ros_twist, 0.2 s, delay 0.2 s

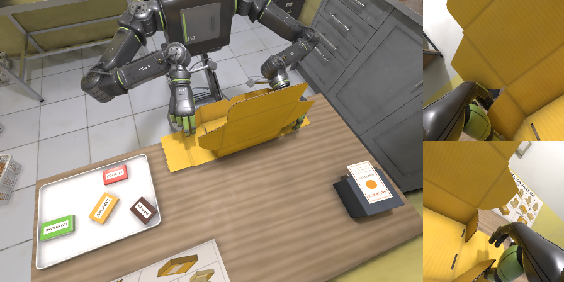R 495 -182 891, 27 -7 -96, 93 -24 28, 43, tips 14 17 124, 24 75 125, 6 76 125, -10 40 67, -22 39 60. L 604 151 871, 61 1 -79, -79 -2 -61, 40, tips 12 10 123, 18 -35 106, 4 -55 125, -10 -40 66, -21 -39 60. Base. Camera 840 -239 1447, -43 17 -89, 35 94 1

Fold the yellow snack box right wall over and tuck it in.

right_twist: {linear: {x: 0.009, y: 0.150, z: 0.001}, angular: {x: 0.06, y: 0.29, z: 0.39}}
right_gripper: {position: 0.041}
right_thumb: {thumb_x: -0.001, thumb_y: 0.005, thumb_z: 0.003}
right_index: {index_x: 0.000, index_y: 0.000, index_z: 0.000}
right_middle: {middle_x: 0.000, middle_y: 0.000, middle_z: 0.000}
right_ring: {ring_x: 0.000, ring_y: 0.000, ring_z: 0.000}
right_little: {little_x: 0.000, little_y: 0.000, little_z: 0.000}
left_twist: {linear: {x: 0.000, y: 0.000, z: 0.000}, angular: {x: 0.00, y: 0.00, z: 0.00}}
left_gripper: {position: 0.040}
left_thumb: {thumb_x: 0.000, thumb_y: 0.000, thumb_z: 0.000}
left_index: {index_x: 0.000, index_y: 0.000, index_z: 0.000}
left_middle: {middle_x: 0.000, middle_y: 0.000, middle_z: 0.000}
left_ring: {ring_x: 0.000, ring_y: 0.000, ring_z: 0.000}
left_little: {little_x: 0.000, little_y: 0.000, little_z: 0.000}
cmd_vel: {linear: {x: 0.000, y: 0.000}, angular: {z: 0.00}}
